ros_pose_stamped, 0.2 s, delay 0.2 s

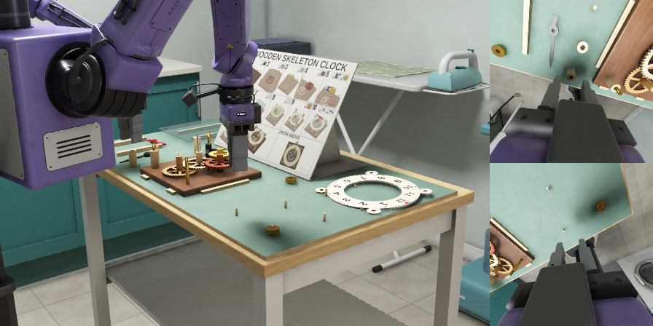R 359 -239 132, 0 0 -100, -56 -83 0, 30. L 438 220 92, 1 0 -100, -5 -100 0, 41. Base. Camera -486 -1072 501, 69 66 -30, 69 -73 -2
right_pose: {position: {x: 0.3595, y: -0.2392, z: 0.1320}, orientation: {x: 0.957, y: -0.291, z: 0.002, w: 0.000}}
right_gripper: {position: 0.0298}
left_pose: {position: {x: 0.4383, y: 0.2204, z: 0.0917}, orientation: {x: 1.000, y: -0.026, z: 0.003, w: 0.002}}
left_gripper: {position: 0.0405}
base: {forward: 0.0000, left: 0.0000, turn_left: 0.000}

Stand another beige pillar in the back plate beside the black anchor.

right_pose: {position: {x: 0.3593, y: -0.2391, z: 0.1322}, orientation: {x: 0.957, y: -0.292, z: 0.002, w: 0.000}}
left_pose: {position: {x: 0.4386, y: 0.2204, z: 0.0653}, orientation: {x: 1.000, y: -0.026, z: 0.000, w: -0.002}}
